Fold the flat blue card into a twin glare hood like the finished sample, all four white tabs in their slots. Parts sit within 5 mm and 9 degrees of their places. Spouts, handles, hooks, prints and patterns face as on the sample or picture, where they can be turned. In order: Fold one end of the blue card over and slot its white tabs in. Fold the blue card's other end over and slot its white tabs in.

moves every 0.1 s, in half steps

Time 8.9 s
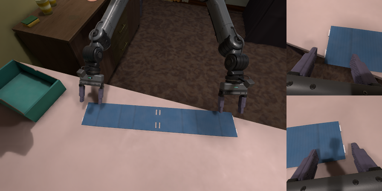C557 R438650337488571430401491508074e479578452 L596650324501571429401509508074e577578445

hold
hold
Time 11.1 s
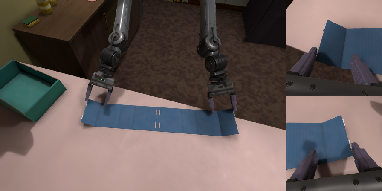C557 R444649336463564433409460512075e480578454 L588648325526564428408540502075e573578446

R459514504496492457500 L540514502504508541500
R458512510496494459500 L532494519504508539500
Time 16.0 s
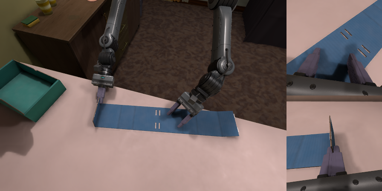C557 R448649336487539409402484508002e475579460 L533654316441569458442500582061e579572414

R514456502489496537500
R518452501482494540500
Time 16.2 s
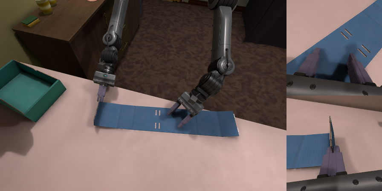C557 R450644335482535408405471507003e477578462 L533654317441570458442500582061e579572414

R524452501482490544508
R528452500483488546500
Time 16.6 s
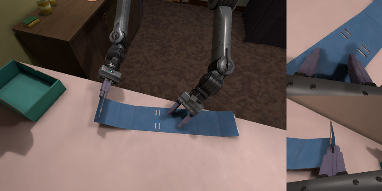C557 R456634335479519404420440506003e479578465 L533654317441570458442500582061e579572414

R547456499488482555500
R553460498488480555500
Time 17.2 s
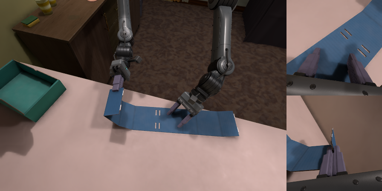C557 R474622333493500400471404502003e471578468 L533654317441569458442500582061e579572414

R571492498501472561500
R571500498506472559500
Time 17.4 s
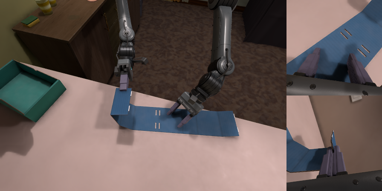C557 R482621333502499400494400500003e467579467 L533654317441570458442500582061e579572414

R567508498508474560500
R567514498511474560500
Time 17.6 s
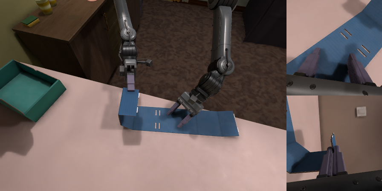C557 R489621332510503401517402499003e464579466 L533654317441569458442500582061e579572414

R563522499514474559500
R559528498516476557500
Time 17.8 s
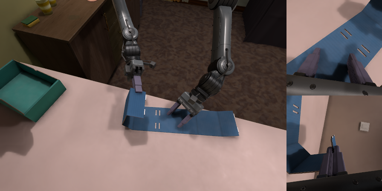C557 R496623332517510402539408497003e461579464 L533654317441570458442500582061e579572414

R555534500518478555500
R549536499520480555500e482500469
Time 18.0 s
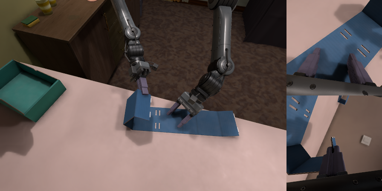C557 R502626331521520404558419496003e460579461 L533654317441569458442500582061e579572414

R542540500523482554500e489500466
R536542501523486550500
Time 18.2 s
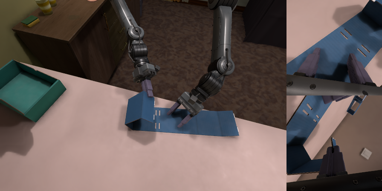C557 R507630331521531407574433495003e459579457 L533654317441569458442500582061e579572414

R530544502523488548500
R526542502522490546500
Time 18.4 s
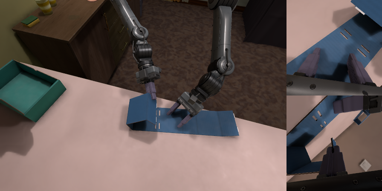C557 R510635331518541410585448494003e461579454 L533654317441570458442500582061e579572414

R518542503518494541500
R516540502515496538500
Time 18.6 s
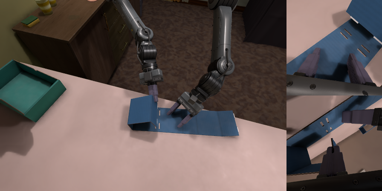C557 R512639331513548413593463493003e464579451 L533654317441569458442500582061e579572414

R512536504511498536500
R508530503509500534500
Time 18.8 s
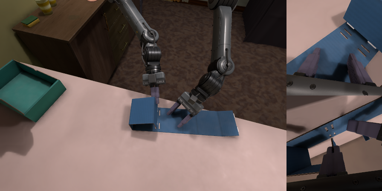C557 R513643331506551414597476493003e468579447 L533654317441570458442500582061e579572414

R504524503508500531500
R502516502506500529500
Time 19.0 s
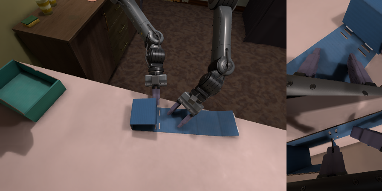C557 R514645331500553415599488493003e471578445 L533654317441570458442500582061e579572414

R501508504505500519500
hold
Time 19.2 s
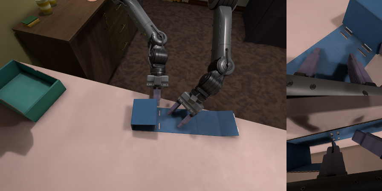C557 R514646331496553415600497493003e474578443 L533654317441570458442500582061e579572414

hold
hold
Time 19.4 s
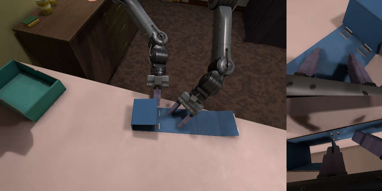C557 R514646331496553416600497493003e474578443 L533654317441570458442500582061e579572414

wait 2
R499506506
hold
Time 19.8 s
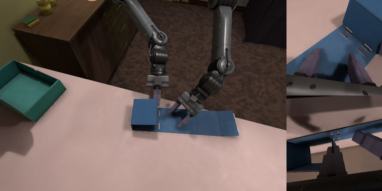C557 R514646331496553416600497493003e474578443 L533654316441570458442500582061e579572414

hold
hold
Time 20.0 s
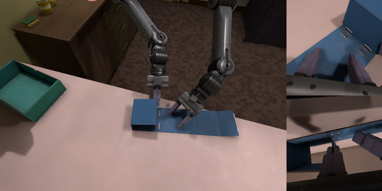C557 R514647331496553416600497493003e474578443 L533654316441570458442500582061e579572414

R503510507
R503516507
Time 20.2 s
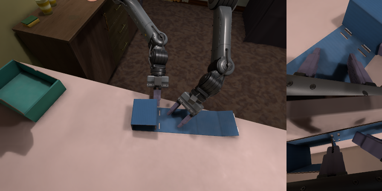C557 R514648331496553416600497493003e474577443 L533654316441570458442500582061e579572414

R501516506
R501512506
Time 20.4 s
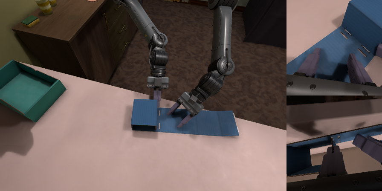C557 R514649331496553416600497493003e475577442 L533654316441570458442500582061e579572414

R501508506
R501508506
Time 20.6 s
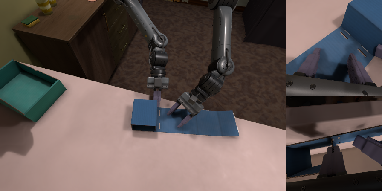C557 R514649331496553416600497493003e476577442 L533654316441570458442500582061e579572414

R501510506
R499512506
